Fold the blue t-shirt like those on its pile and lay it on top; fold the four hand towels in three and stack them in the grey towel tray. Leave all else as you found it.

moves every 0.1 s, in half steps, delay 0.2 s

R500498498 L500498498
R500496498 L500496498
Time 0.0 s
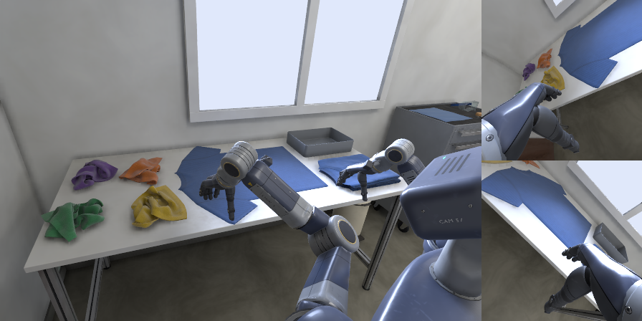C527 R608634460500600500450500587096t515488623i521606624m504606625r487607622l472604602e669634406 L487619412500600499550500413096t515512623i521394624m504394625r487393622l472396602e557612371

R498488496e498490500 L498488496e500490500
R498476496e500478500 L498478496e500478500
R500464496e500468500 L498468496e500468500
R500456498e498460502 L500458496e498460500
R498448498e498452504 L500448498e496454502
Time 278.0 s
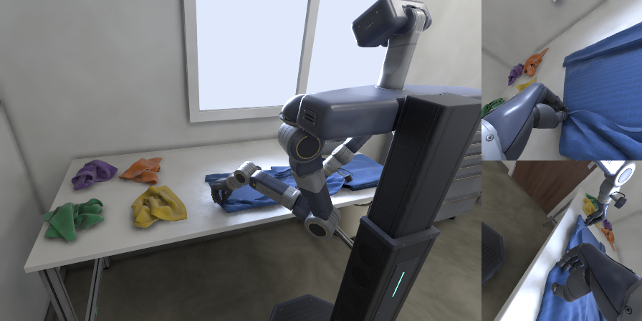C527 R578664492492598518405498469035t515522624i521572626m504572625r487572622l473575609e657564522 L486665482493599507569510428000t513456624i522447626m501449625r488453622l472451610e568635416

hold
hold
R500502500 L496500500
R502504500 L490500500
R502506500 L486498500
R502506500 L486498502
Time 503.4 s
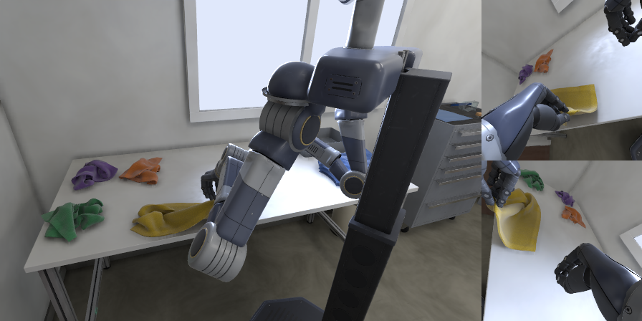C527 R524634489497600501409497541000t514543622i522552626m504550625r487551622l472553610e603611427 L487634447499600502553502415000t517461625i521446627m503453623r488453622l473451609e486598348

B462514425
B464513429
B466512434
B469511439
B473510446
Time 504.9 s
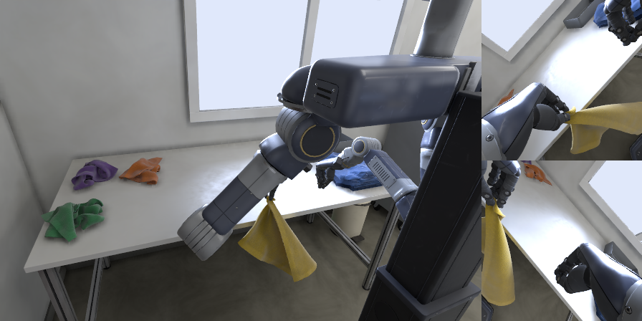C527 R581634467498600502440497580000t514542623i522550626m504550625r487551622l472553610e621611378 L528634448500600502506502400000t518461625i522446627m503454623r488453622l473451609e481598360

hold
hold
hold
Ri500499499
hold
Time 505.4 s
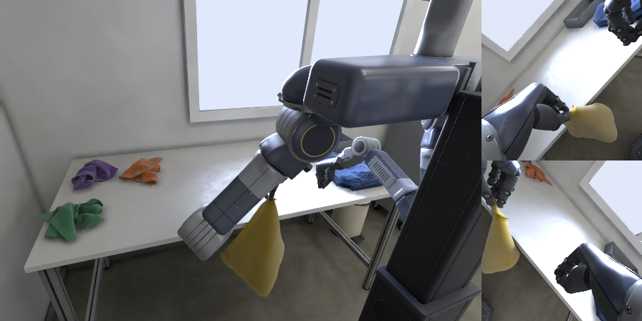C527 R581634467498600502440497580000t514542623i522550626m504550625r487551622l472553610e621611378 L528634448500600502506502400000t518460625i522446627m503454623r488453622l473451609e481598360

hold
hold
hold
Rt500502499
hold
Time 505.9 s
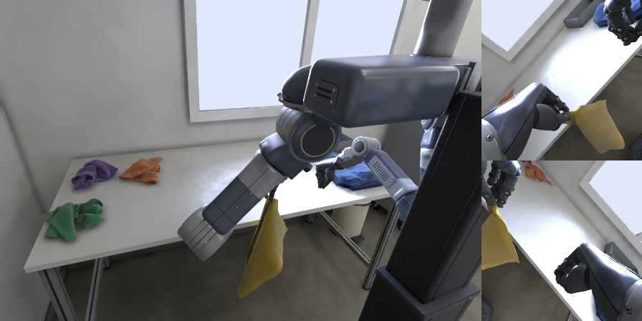C527 R581634467498600502440497580000t514541623i522549625m504550625r487551622l472553610e621611378 L528634448500600502506502400000t518460625i522446627m503454623r488453622l473451609e481598360

Rt500502499i500501501
hold
hold
Ri500499500
hold
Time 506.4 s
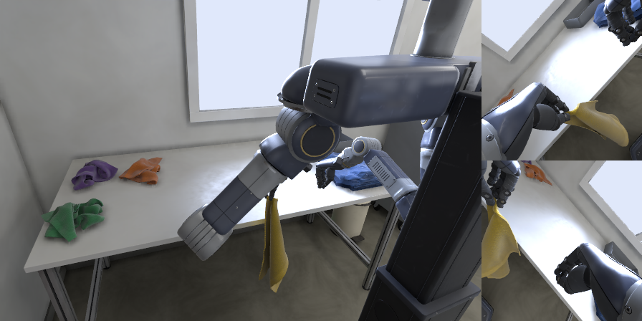C527 R581634467498600502440497580000t514542622i522551626m504550625r487551622l472553610e621611378 L528634448500600502506502400000t518460625i522446627m503454623r488453622l473451609e481598360

Ri500498499
hold
hold
Ri499498500
hold
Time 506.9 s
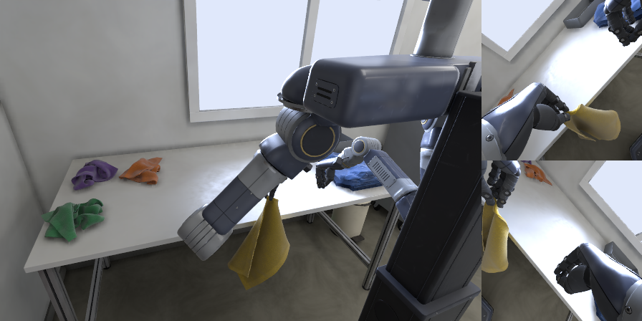C527 R581634467498600502440497580000t514542622i522551626m504550625r487551622l472553610e621611378 L528634448500600502506502400000t518460625i522446627m503454623r488453622l473451609e481598360

Rt500502500
Ri499497499
hold
hold
Ri500497499
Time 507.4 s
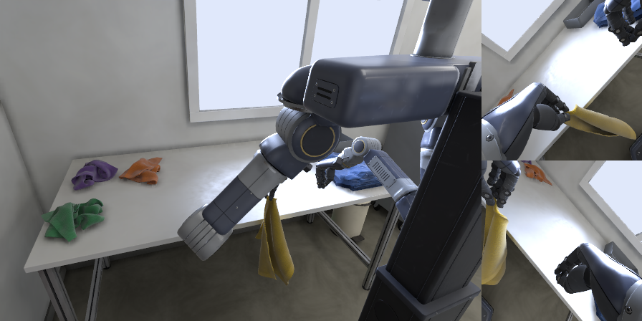C527 R581634467498600502440497580000t514542623i521551626m504550625r487551622l472553610e621611378 L528634448500600502506502400000t518461625i522446627m503454623r488453622l473451609e481598360

hold
hold
hold
hold
hold
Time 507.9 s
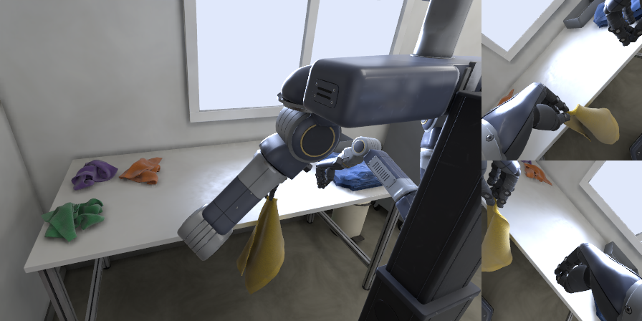C527 R581634467498600502440497580000t514542623i522551626m504550625r487551622l472553610e621611378 L528634448500600502506502400000t518460625i522446627m503454623r488453622l473451609e481598360

hold
hold
hold
hold
hold
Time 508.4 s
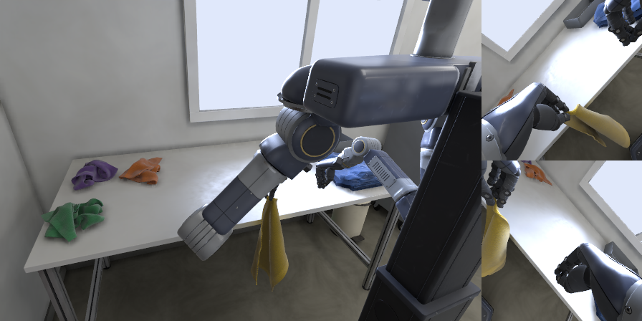C527 R581634467498600502440497580000t514542623i522551626m504550625r487551622l472553610e621611378 L528634448500600502506502400000t518460625i522446627m503454623r488453622l473451609e481598360

hold
hold
hold
hold
hold
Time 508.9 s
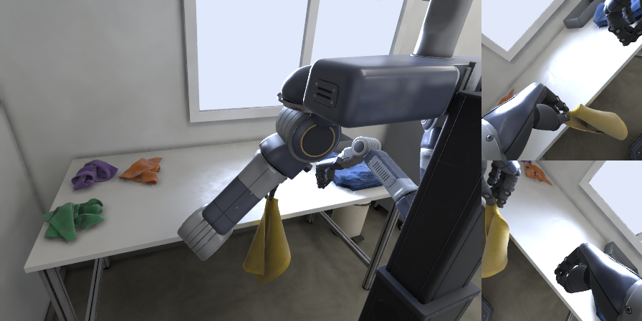C527 R581634467498600502440497580000t514542623i522551626m504550625r487551622l472553610e621611378 L528634448500600502506502400000t518460625i522446627m503454623r488453622l473451609e481598360

hold
hold
hold
hold
hold
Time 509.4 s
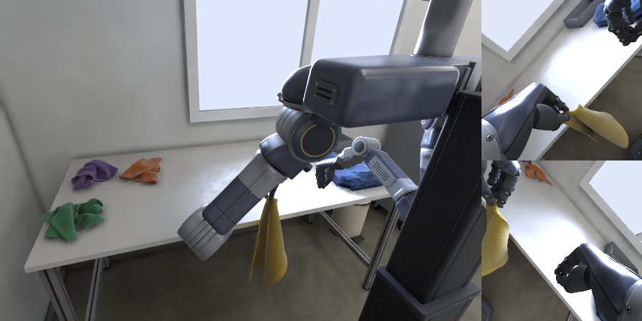C527 R581634467498600502440497580000t514542623i522551626m504550625r487551622l472553610e621611378 L528634448500600502506502400000t518460625i522446627m503454623r488453622l473451609e481598360

hold
hold
Rt501503500
hold
hold
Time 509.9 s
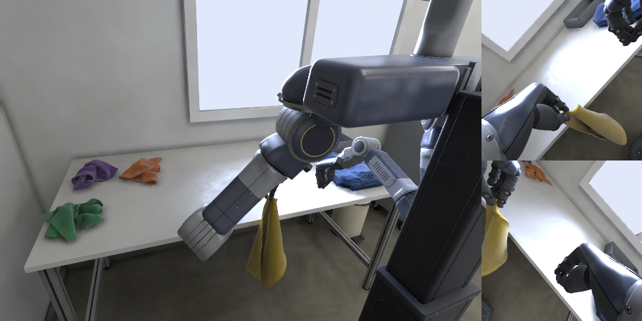C527 R581634467498600502440497580000t514542623i522551626m504550625r487551622l472553610e621611378 L528634448500600502506502400000t518460625i522446627m503454623r488453622l473451609e481598360

hold
hold
Rt500502499
hold
hold
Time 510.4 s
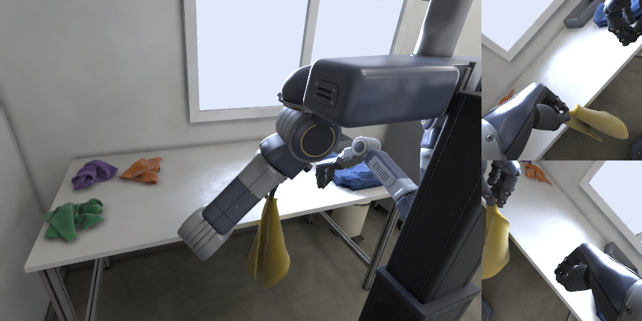C527 R581634467498600502440497580000t514543623i522551626m504551625r487551622l472553610e621611378 L528634448500600502506502400000t518460625i522446627m503454623r488453622l473451609e481598360

hold
hold
hold
hold
hold
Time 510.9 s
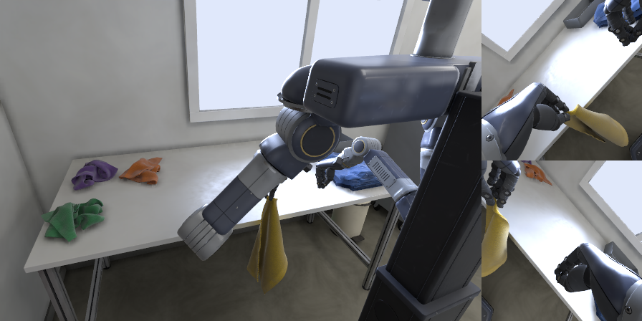C527 R581634467498600502440497580000t514543623i522551626m504551625r487551622l472553610e621611378 L528634448500600502506502400000t518460625i522446627m503454623r488453622l473451609e481598360

hold
hold
hold
hold
hold
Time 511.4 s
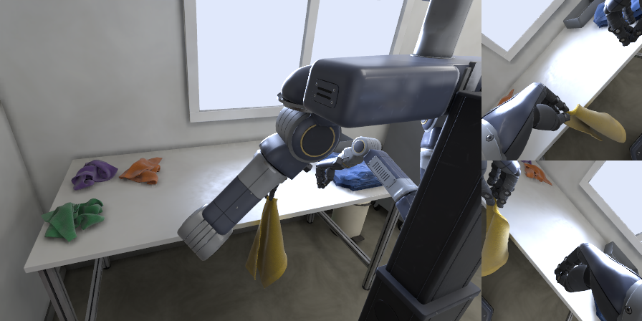C527 R581634467498600502440497580000t514543623i522551626m504551625r487551622l472553610e621611378 L528634448500600502506502400000t518460625i522446627m503454623r488453622l473451609e481598360

hold
hold
hold
hold
hold
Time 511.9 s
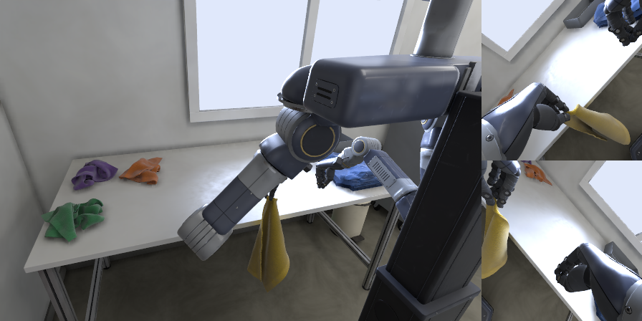C527 R581634467498600502440497580000t514543623i522551626m504551625r487551622l472553610e621611378 L528634448500600502506502400000t518460625i522446627m503454623r488453622l473451609e481598360

hold
hold
hold
hold
hold
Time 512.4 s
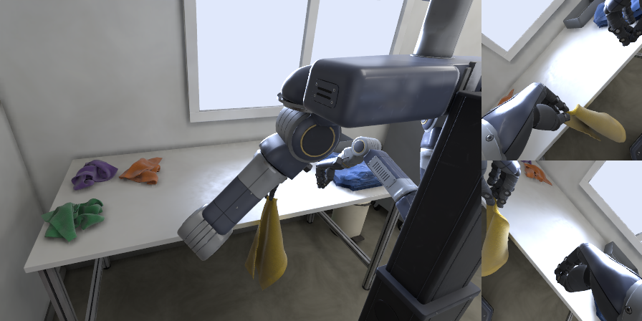C527 R581634467498600502440497580000t514543623i522551626m504551625r487551622l472553610e621611378 L528634448500600502506502400000t518460625i522446627m503454623r488453622l473451609e481598360

hold
hold
hold
hold
hold
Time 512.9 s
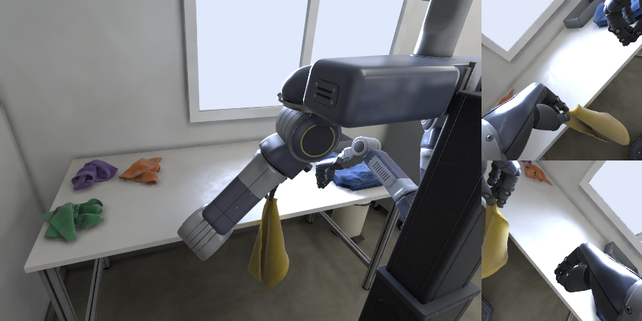C527 R581634467498600502440497580000t514543623i522551626m504551625r487551622l472553610e621611378 L528634448500600502506502400000t518460625i522446627m503454623r488453622l473451609e481598360

hold
hold
hold
hold
hold
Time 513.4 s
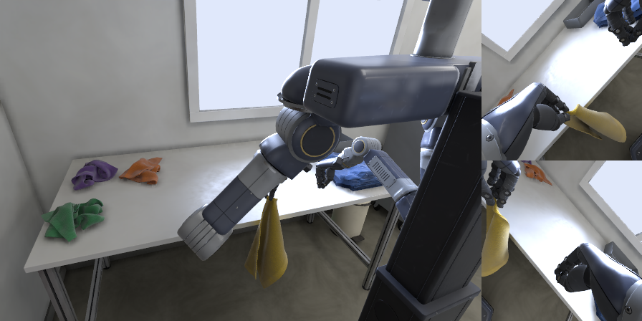C527 R581634467498600502440497580000t514543623i522551626m504551625r487551622l472553610e621611378 L528634448500600502506502400000t518460625i522446627m503454623r488453622l473451609e481598360

hold
hold
hold
hold
hold
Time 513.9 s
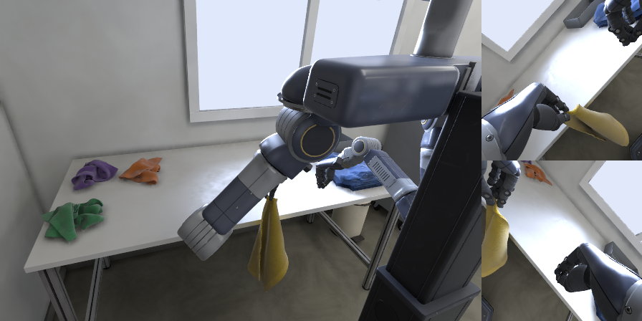C527 R581634467498600502440497580000t514543623i522551626m504551625r487551622l472553610e621611378 L528634448500600502506502400000t518460625i522446627m503454623r488453622l473451609e481598360

hold
hold
hold
hold
hold
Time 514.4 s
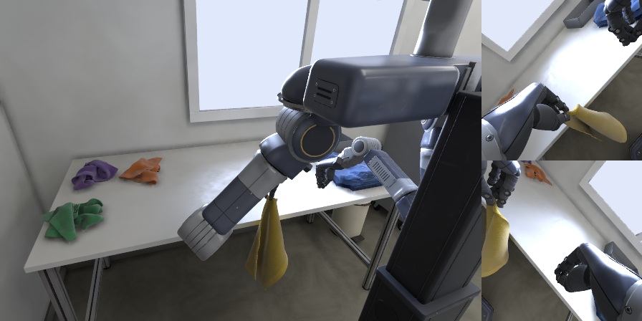C527 R581634467498600502440497580000t514543623i522551626m504551625r487551622l472553610e621611378 L528634448500600502506502400000t518460625i522446627m503454623r488453622l473451609e481598360

hold
hold
hold
hold
hold
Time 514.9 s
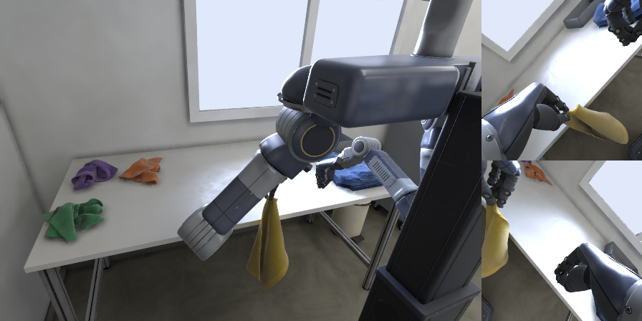C527 R581634467498600502440497580000t514543623i522551626m504551625r487551622l472553610e621611378 L528634448500600502506502400000t518460625i522446627m503454623r488453622l473451609e481598360

hold
hold
hold
hold
hold
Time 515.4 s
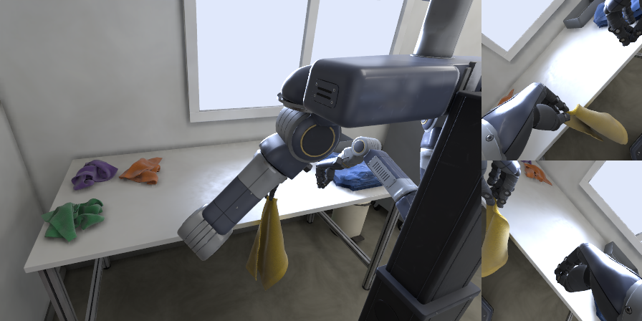C527 R581634467498600502440497580000t514543623i522551626m504551625r487551622l472553610e621611378 L528634448500600502506502400000t518460625i522446627m503454623r488453622l473451609e481598360

Rt500501499
hold
hold
hold
hold
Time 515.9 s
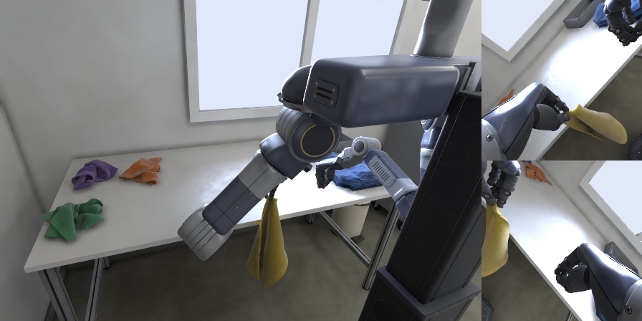C527 R581634467498600502440497580000t514542623i522551626m504551625r487551622l472553610e621611378 L528634448500600502506502400000t518460625i522446627m503454623r488453622l473451609e481598360

hold
hold
hold
hold
Rt500502499
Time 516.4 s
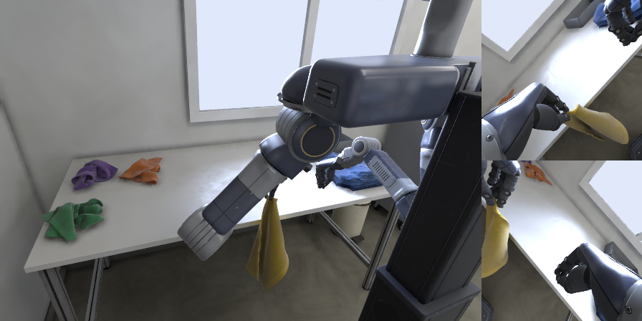C527 R581634467498600502440497580000t514542623i522551626m504550625r487551622l472553610e621611378 L528634448500600502506502400000t518460625i522446627m503454623r488453622l473451609e481598360

hold
Rt500502500
hold
hold
Rt501503499
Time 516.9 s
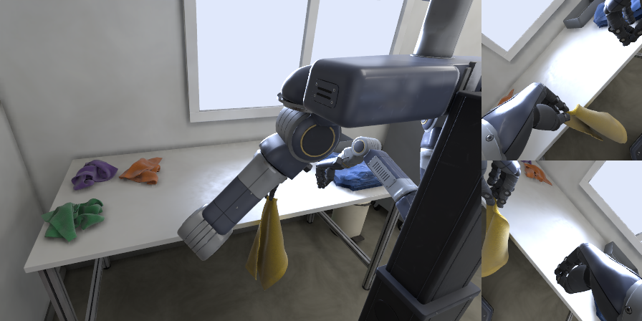C527 R581634467498600502440497580000t514542623i522551626m504550625r487551622l472553610e621611378 L528634448500600502506502400000t518460625i522446627m503454623r488453622l473451609e481598360

hold
hold
hold
hold
hold
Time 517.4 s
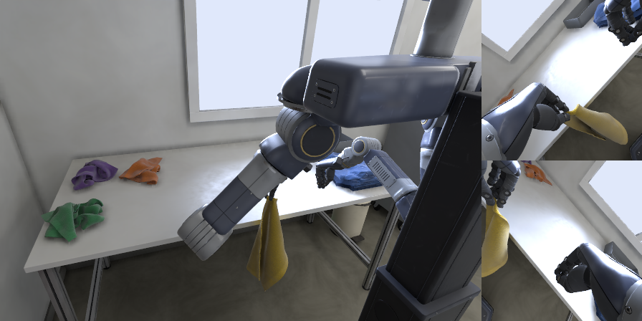C527 R581634467498600502440497580000t514542623i522551626m504550625r487551622l472553610e621611378 L528634448500600502506502400000t518460625i522446627m503454623r488453622l473451609e481598360

hold
hold
hold
hold
hold
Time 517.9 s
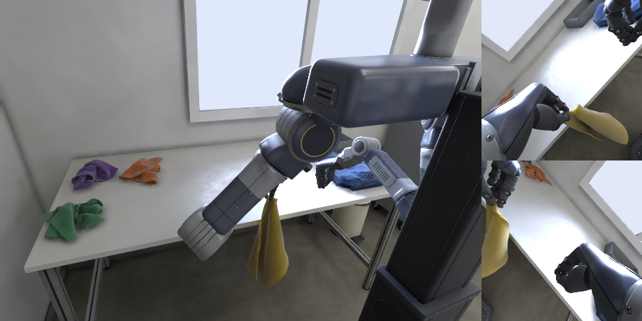C527 R581634467498600502440497580000t514542623i522551626m504550625r487551622l472553610e621611378 L528634448500600502506502400000t518460625i522446627m503454623r488453622l473451609e481598360

hold
Rt500502499
hold
hold
hold
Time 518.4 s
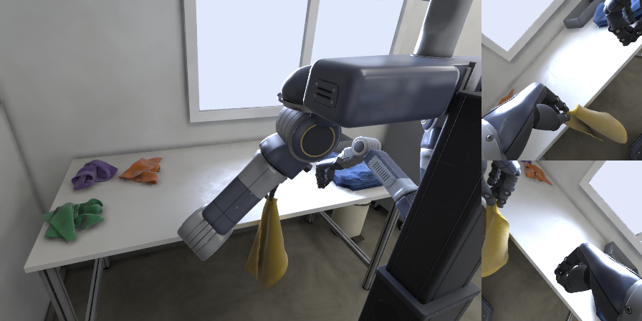C527 R581634467498600502440497580000t514542623i522551626m504550625r487551622l472553610e621611378 L528634448500600502506502400000t518460625i522446627m503454623r488453622l473451609e481598360

hold
hold
hold
hold
hold
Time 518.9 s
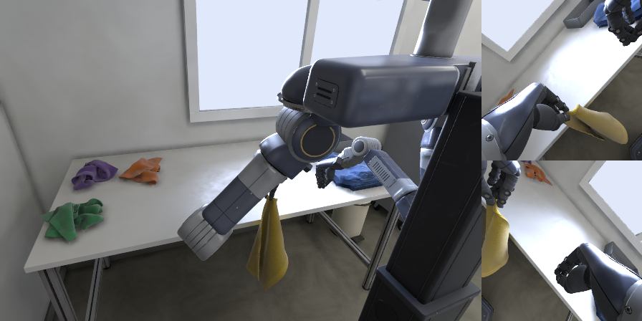C527 R581634467498600502440497580000t514542623i522551626m504550625r487551622l472553610e621611378 L528634448500600502506502400000t518460625i522446627m503454623r488453622l473451609e481598360

hold
hold
hold
R502500506498498502500t500501500i500499500m499500500r500502500l500502500 L502486496502502500500
R502498512496498506500t500490502i501510502m499510501r500510501l498511501 L502470494504504500500
R504498520494496508500t500477502i500523502m500524501r500520501l498521502 L502454494504508500500
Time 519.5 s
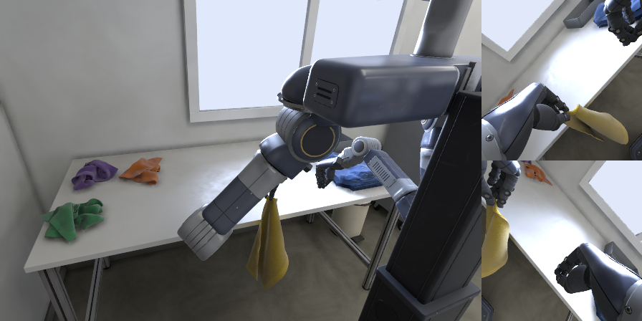C527 R581634467498600502439497579000t514542623i522551626m504550625r487551622l472553609e621612379 L528633448500600503505503400000t518460625i522446627m503454623r488453622l473451609e481598360

R506498526490494510500t501472501i500529501m500526501r500523500l500524500 L504444492504510500500
R506496530490494512500i499521498m501517499r500521499l501516499 L504438492506510500500
R506496530490494514500t500490499i499511497m500510498l501511498 L502436492508512500500
R504498530488494514500t501496500m500506499l501506499 L502440492508512500500
R502498530488494514500l501504499 L502444494506512500500
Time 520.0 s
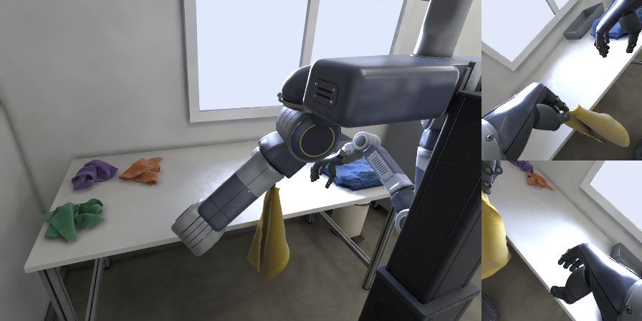C527 R582633474488599493436497576051t514513624i521580626m504579625r487581622l471581610e625616393 L529618446501600508496508400000t518460625i522446627m503454623r488453622l473451609e477594360

R500498530490494512500i500501500 L502450496506512500500
R498498530490494512500 L502456498508512500500
R494498528490494512500 L500462498508514500500t503455473
R494498526490494510500 L500468500506518498500
R492500526490494510500 L498472504506522498500
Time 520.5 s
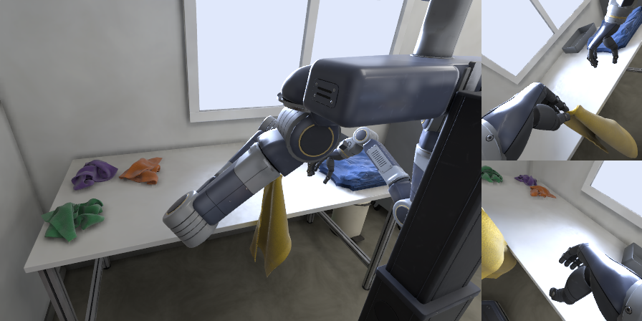C527 R581633483477596482431498573056t515511624i521582625m504583625r487582622l472585609e633618408 L528605446503599515484515402000t519460625i522445627m503454623r488453622l473451609e473590361

R492500526490494510500 L496472508506522498500
R492500528490494508500 L494474512506522496500
R492500528490494508500 L494474516506522496500
R492500526490494508500 L492474520506522496500
R490500524490494508500 L492476524506524496500
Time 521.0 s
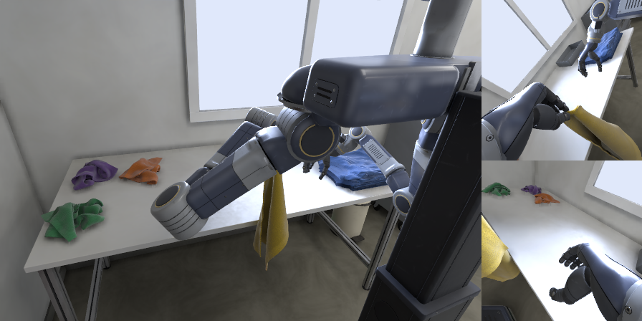C527 R578633490471591470427499568056t515511624i521582625m504583625r487582622l472585609e640616422 L527598449509598519465521409000t519459625i522445627m503454623r488453622l473451609e468582359

R490500526490494508500 L490478528506524496500
R490500526490494508500 L491480532506522496500
R490500526490494508500 L489482534506522498500
R490500524490494508500 L489484536506522498500
R490500524490494508500 L487486540506522496500
